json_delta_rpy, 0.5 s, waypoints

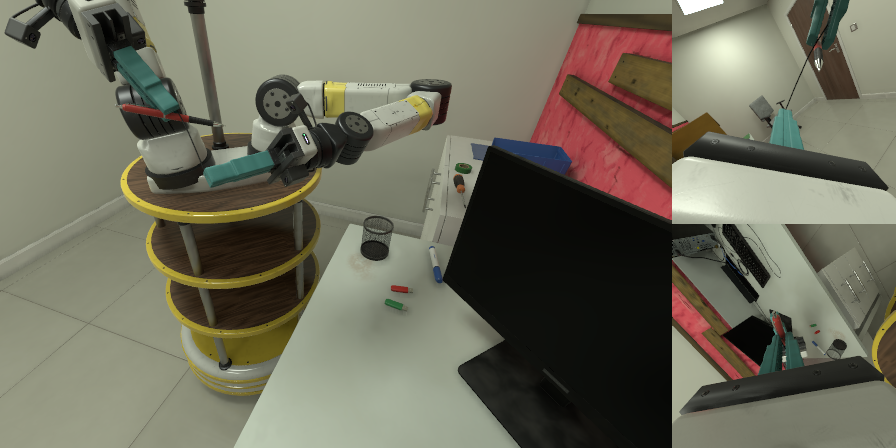R 419 -126 441, 61 44 -66, -70 -11 -71, 8. L 514 -86 368, 26 -97 0, -69 -18 -70, 0. Camera 938 -121 571, -72 39 -58, 45 89 5

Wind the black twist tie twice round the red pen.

{"right": {"position": {"x": 37.0, "y": 9.6, "z": 27.9}, "rotation": {"roll": -6.6, "pitch": -0.7, "yaw": 9.2}, "grip": 0.00}, "left": {"position": {"x": 0.6, "y": 0.4, "z": -0.6}, "rotation": {"roll": -5.1, "pitch": 18.3, "yaw": -0.8}}}
